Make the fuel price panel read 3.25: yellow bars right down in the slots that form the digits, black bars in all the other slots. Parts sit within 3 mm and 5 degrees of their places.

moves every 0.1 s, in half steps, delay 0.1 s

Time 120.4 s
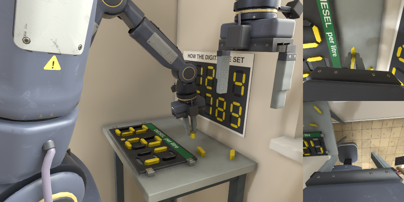C515 R543524344500600500542500409110e489455288 L536579433516598511595481526013e472470410

L405504430497486512500
L406508428495486511500
L408512429496488509500
L423512442497490508500
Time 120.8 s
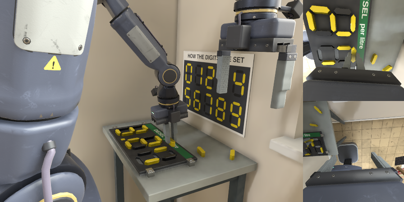C515 R543524344500600500542500409110e489455288 L516580418508599509593489536013e463462402

L443512459498492506500
L470514477
L488514492
L497510501499500502500
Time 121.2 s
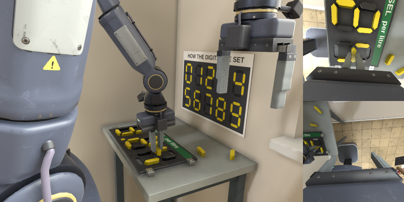C515 R543524344500600500542500409110e489455288 L506583410504600509591493541013e459460396

hold
hold
hold
L499502497501500498500
L499508497
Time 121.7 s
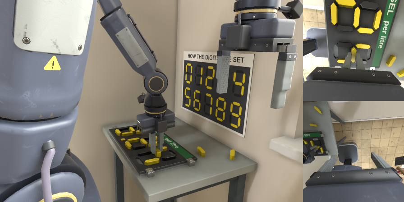C515 R543524344500600500542500409110e489455288 L506584410503600508591493541013e461461397

L498512499
L497512501
L498512499
L498510499499500497510
